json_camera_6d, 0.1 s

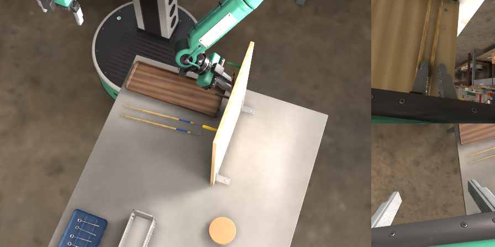R -372 -332 1599, 2 38 92, 92 36 -18, 110. L 152 -124 1767, 74 48 48, 34 -87 34, 16. Camera 1759, -3 -39 -92
{"right": {"position": [-0.372, -0.332, 1.599], "rotation": [0.402, -0.849, 0.342, 0.915, 0.363, -0.175], "gripper": 0.110}, "left": {"position": [0.152, -0.124, 1.767], "rotation": [-0.584, 0.090, 0.807, 0.341, -0.875, 0.344], "gripper": 0.016}}

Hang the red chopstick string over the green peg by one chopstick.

{"right": {"position": [-0.373, -0.332, 1.599], "rotation": [0.402, -0.849, 0.343, 0.915, 0.362, -0.176], "gripper": 0.110}, "left": {"position": [0.147, -0.126, 1.767], "rotation": [-0.584, 0.091, 0.807, 0.341, -0.874, 0.346], "gripper": 0.016}}
